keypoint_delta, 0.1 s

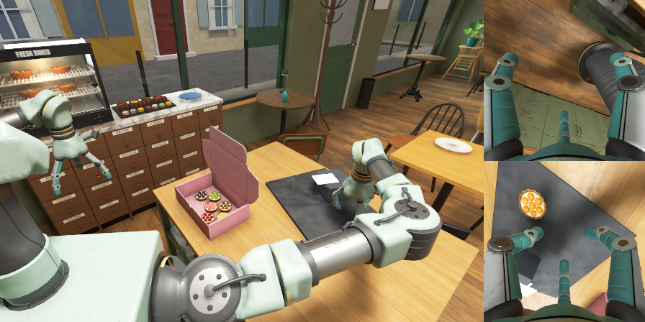R 368 594 606, 6 100 5, -93 7 -37, 73, tips 0 -45 146, 38 22 146, -39 22 146. L -526 477 652, 0 100 0, 100 0 7, 142, tips 0 82 147, 71 -41 147, -71 -41 147. Base. Camera 687, 0 54 84, 100 0 0

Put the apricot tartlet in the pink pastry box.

R555513514506498506499501501t500500500i500500500m500500500 L499500500501500500501501500 B500500500
